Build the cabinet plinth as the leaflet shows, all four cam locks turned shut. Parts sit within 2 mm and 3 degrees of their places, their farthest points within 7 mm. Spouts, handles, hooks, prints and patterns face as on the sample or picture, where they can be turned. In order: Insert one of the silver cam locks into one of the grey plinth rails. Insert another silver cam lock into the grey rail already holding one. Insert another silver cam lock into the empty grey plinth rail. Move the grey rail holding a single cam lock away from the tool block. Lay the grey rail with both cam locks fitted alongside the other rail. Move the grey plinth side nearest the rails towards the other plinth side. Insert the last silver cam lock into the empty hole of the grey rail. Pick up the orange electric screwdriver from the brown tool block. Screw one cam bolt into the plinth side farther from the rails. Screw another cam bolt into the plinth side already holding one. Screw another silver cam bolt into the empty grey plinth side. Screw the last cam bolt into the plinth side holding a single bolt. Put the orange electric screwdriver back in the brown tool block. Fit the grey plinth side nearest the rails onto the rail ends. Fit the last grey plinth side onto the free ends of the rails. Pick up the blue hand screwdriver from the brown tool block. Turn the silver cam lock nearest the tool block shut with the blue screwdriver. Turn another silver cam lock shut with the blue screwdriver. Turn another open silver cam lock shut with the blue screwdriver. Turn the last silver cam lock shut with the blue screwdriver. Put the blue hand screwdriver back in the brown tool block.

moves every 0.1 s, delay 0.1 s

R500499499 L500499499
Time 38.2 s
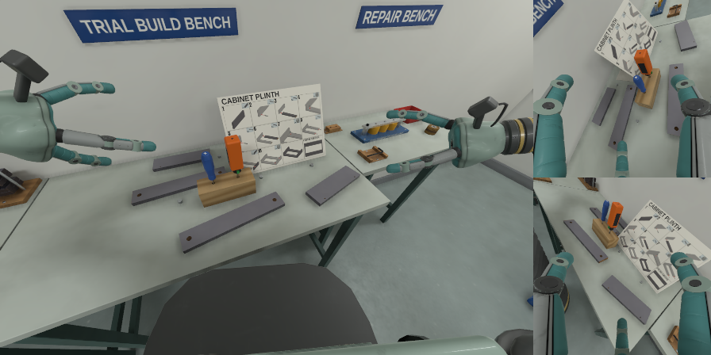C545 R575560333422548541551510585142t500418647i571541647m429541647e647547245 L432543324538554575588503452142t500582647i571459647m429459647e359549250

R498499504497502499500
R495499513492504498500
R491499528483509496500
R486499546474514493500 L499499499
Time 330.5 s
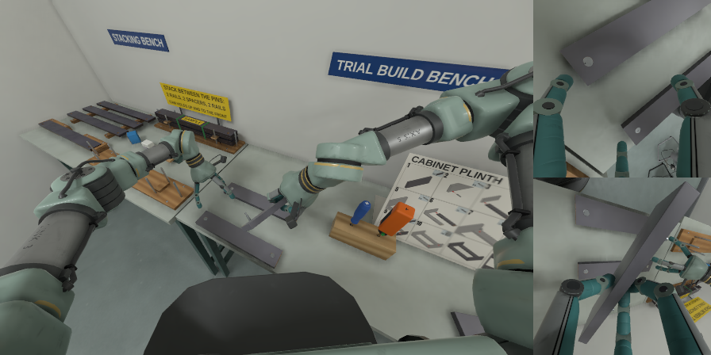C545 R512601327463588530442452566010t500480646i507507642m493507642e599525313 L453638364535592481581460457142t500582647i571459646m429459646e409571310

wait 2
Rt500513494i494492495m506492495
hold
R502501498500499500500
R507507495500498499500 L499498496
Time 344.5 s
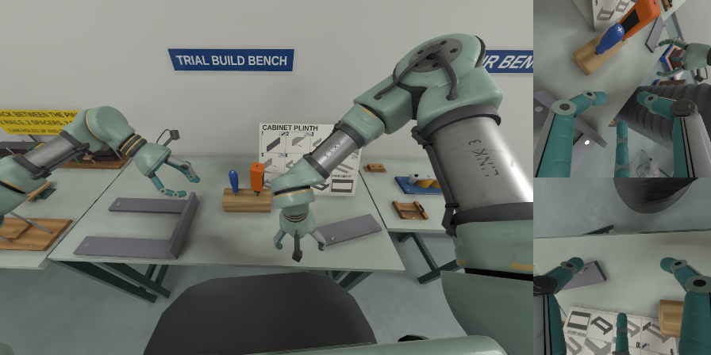C545 R526624314520597510420510559119t500432647i558534647m441534647e564521323 L444596341565576491575434489050t500533646i529484646m471484646e373562283

hold
hold
hold
hold
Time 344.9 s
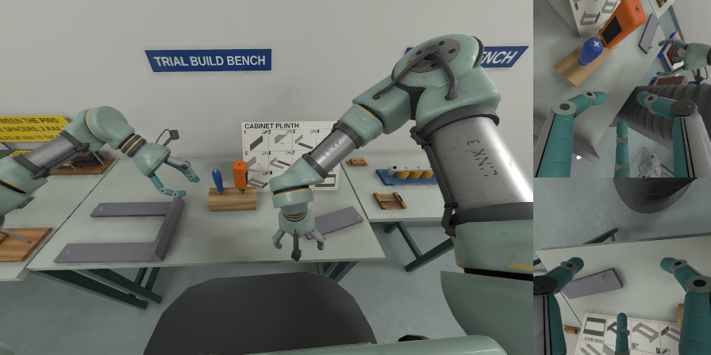C545 R527624314521597510420511559119t500432647i558534647m441534647e565521323 L444597341565575491574434489050t500533646i529484646m471484646e375562283

hold
hold
hold
R500499499 L501498499
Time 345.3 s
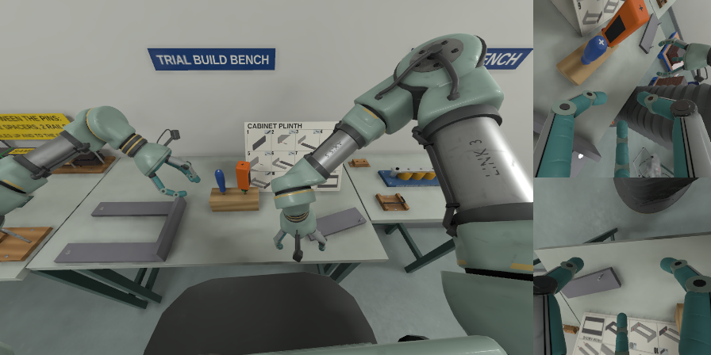C545 R527623313520597510420511559119t500432647i558534647m441534647e566520323 L444596341565575491574434489050t500533646i529484646m471484646e375562283

hold
hold
hold
hold
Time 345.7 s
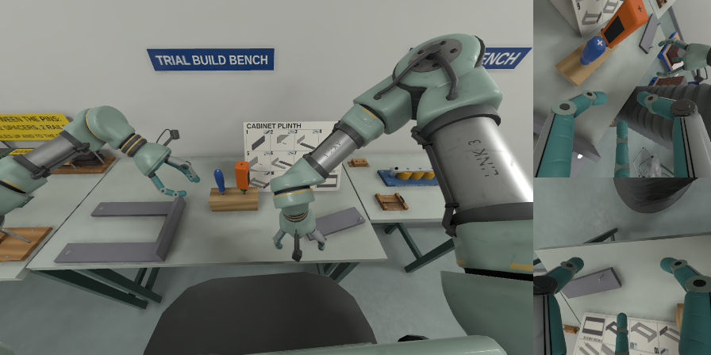C545 R527624314521597510420511559119t500432647i558534647m441534647e566521323 L444597341565575491574434489050t500533646i529484646m471484646e375562283

hold
R507498500502505498500 L504498500
R513497504505510496500 L505498501
R526499514507516494500 L506498502
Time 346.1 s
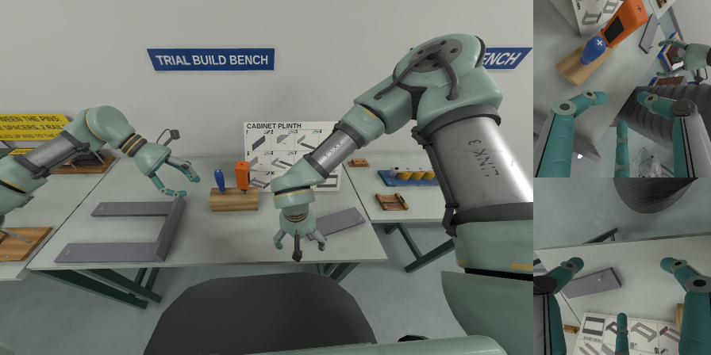C545 R528623314522597510421511561119t500432647i558534647m441534647e566520323 L445596341565575491574434489050t500533646i529484646m471484646e375562284

R537502526507520494500e527507499 L507499502
R547507539505522498500e549516496 L509498501500499501500
R553513547503523502500e569530493 L511498500
R557518551501523508500e579535486 L510498500
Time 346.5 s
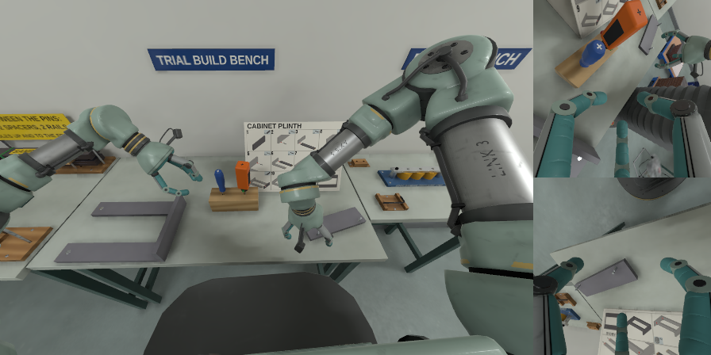C545 R537624321529595512434511575119t500432647i558534647m441534647e573522323 L446596342565575491574434489050t500533646i529484646m471484646e377562285

R559522549500523513500e583538478
R558524543498521518500e579536471
R554525534498519520500
R544522524498515519500
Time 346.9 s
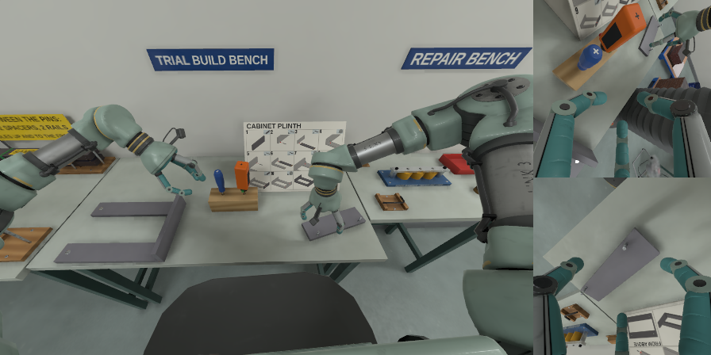C545 R554631336519598505454505589119t500432647i558534647m441534647e598533316 L448596342565576491575435489050t500533646i529484646m471484646e376562285

R533516515498512515500 L500499498
R520509508
hold
R503501501500501502500
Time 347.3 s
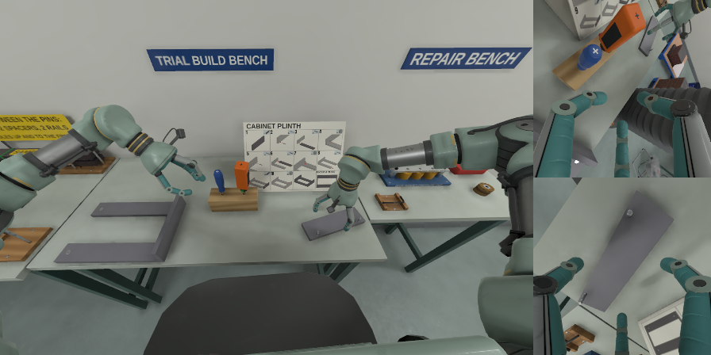C545 R566638343501600500468500595119t500432647i558534647m441534647e614541308 L448596342565576491575435489050t500533646i529484646m471484646e376562285

hold
hold
hold
hold
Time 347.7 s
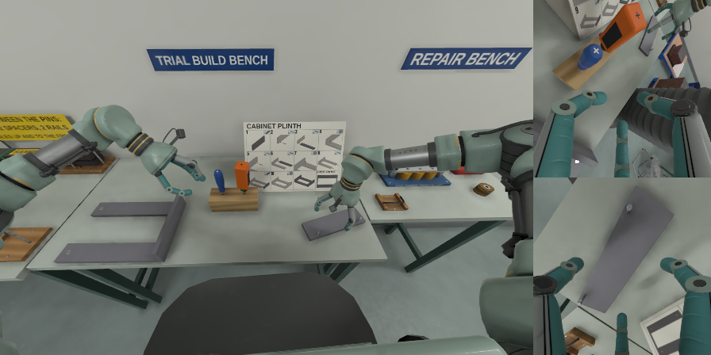C545 R566638343500600500469500595119t500432647i558534647m441534647e615542307 L448597342565576491575435490050t500533646i529484646m471484646e376562285

hold
hold
R499498498 L499499499
R498498498
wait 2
R500499499
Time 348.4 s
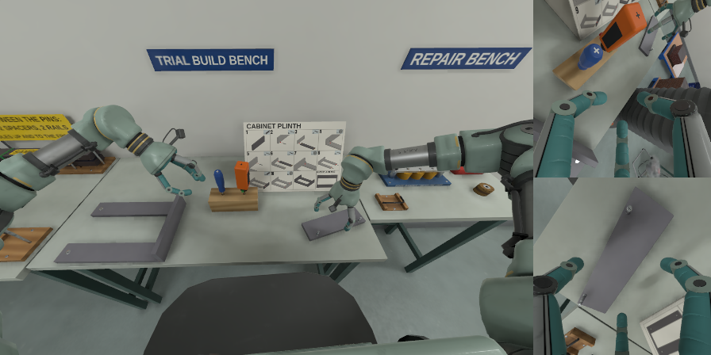C545 R566638343500600500469500595119t500432647i558534647m441534647e615542307 L448597342565576491575435490050t500533646i529484646m471484646e376562285

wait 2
R500505499
R500511499
R500519499
R500522499
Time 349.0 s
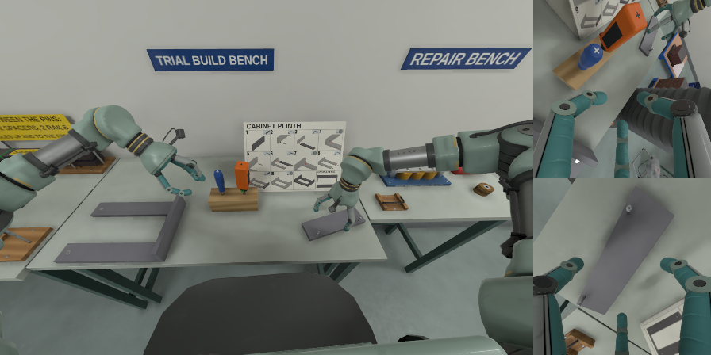C545 R566639343500600500469500595119t500432647i558534647m441534647e614543308 L448597342565576491575435490050t500533646i529484646m471484646e376562285

R500522499
R500519499
R500516499
R500513499
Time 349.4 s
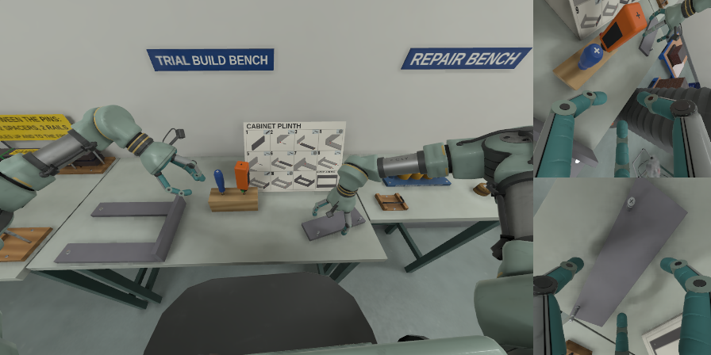C545 R566647343500600500468500595119t500432647i558534647m441534647e613548309 L448597342565576491575435490050t500533646i529484646m471484646e376562285

R500509498
hold
hold
Rt500505500i496498500m504498500
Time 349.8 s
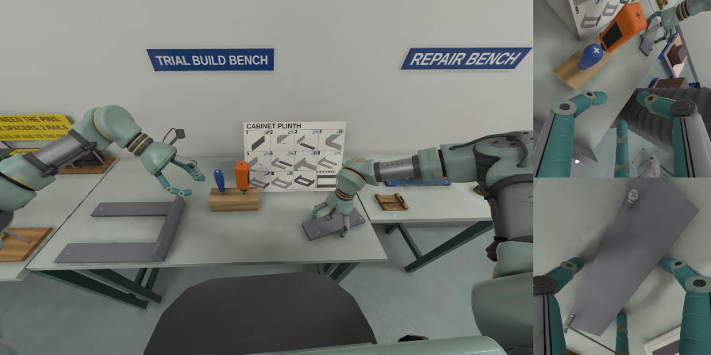C545 R566650343500600500469500595119t500432647i558534647m441534647e612550310 L448597342565576491575435489050t500533646i529484646m471484646e376562285

Rt500513500i490494500m511494500
Ri490494500
Ri496498500m504498500
Ri496498500m504498500
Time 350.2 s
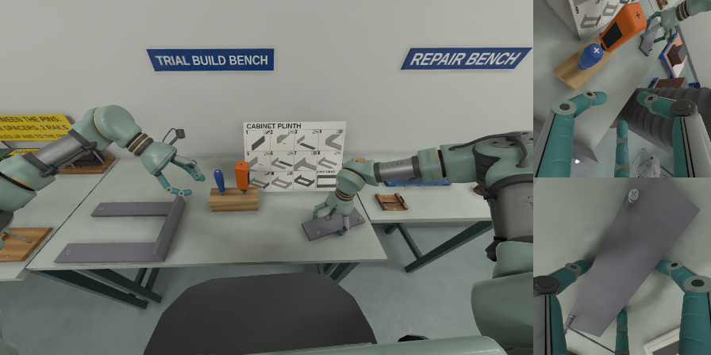C545 R566650343500600500469500595098t500443647i550529647m450529647e612550310 L448597342565576491575435490050t500533646i529484646m471484646e376562285

Rt500495500i496498500m504497500
Rt500500501i489493500m511493500
Rt500508500i481488498m519488498
Rt500514499i481489497m519489497
